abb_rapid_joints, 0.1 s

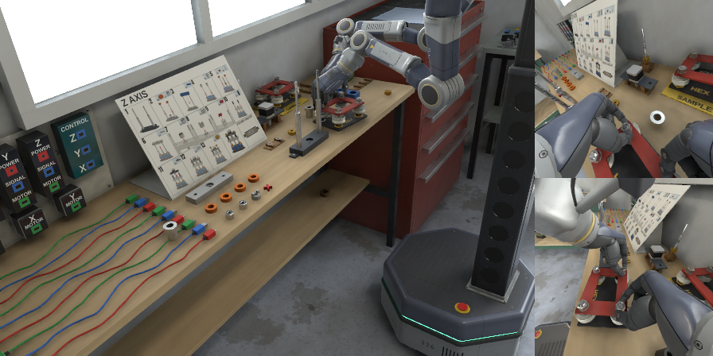R joints -21 35 15 53 38 -89 -46, 464 49 79, -48 22 -85, 43 90 -1, 5, tips 15 31 125, 16 58 125, 7 44 67, -10 40 60, -21 40 54. L joints -71 8 52 95 -41 -78 87, 478 151 79, 27 -14 -95, -47 -88 0, 4, tips 15 -33 124, 16 -60 125, 6 -44 66, -9 -40 59, -21 -40 53. Torso joints 669. Base. Camera -336 1414 698, 56 -65 -51, -79 -61 -8
T_ROB_R: MoveAbsJ [-21.2,35.2,15.3,53.3,38.1,-88.5,-46.2], vmax, fine, tool0;
T_ROB_R: g_MoveTo 4.8;
T_ROB_R: Set_thumb [14.6,31.0,124.5];
T_ROB_R: Set_index [16.5,58.1,124.7];
T_ROB_R: Set_middle [6.5,43.6,67.5];
T_ROB_R: Set_ring [-9.8,40.4,59.8];
T_ROB_R: Set_little [-21.3,40.0,54.4];
T_ROB_L: MoveAbsJ [-70.6,8.3,51.6,94.9,-41.1,-78.2,87.0], vmax, fine, tool0;
T_ROB_L: g_MoveTo 3.8;
T_ROB_L: Set_thumb [15.0,-33.1,124.0];
T_ROB_L: Set_index [15.6,-60.2,125.3];
T_ROB_L: Set_middle [6.4,-43.6,66.1];
T_ROB_L: Set_ring [-9.4,-40.2,58.6];
T_ROB_L: Set_little [-21.3,-40.5,53.3];
Set_torso [669.2];
Set_base [0.0,0.0,0.0];

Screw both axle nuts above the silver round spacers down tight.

T_ROB_R: MoveAbsJ [-27.0,22.3,19.2,71.5,37.2,-76.4,-27.1], vmax, fine, tool0;
T_ROB_R: g_MoveTo 0.0;
T_ROB_R: Set_thumb [16.1,43.0,121.4];
T_ROB_R: Set_index [17.8,49.1,121.5];
T_ROB_R: Set_middle [6.5,43.6,64.5];
T_ROB_R: Set_ring [-9.8,41.4,56.8];
T_ROB_R: Set_little [-21.4,41.0,52.3];
T_ROB_L: MoveAbsJ [-68.4,-1.2,51.7,100.8,-23.3,-66.8,66.7], vmax, fine, tool0;
T_ROB_L: g_MoveTo 0.0;
T_ROB_L: Set_thumb [15.9,-44.0,120.6];
T_ROB_L: Set_index [17.4,-48.7,121.7];
T_ROB_L: Set_middle [6.4,-43.6,64.2];
T_ROB_L: Set_ring [-10.4,-41.2,56.5];
T_ROB_L: Set_little [-21.2,-40.9,52.0];
Set_base [0.1,0.0,0.0];
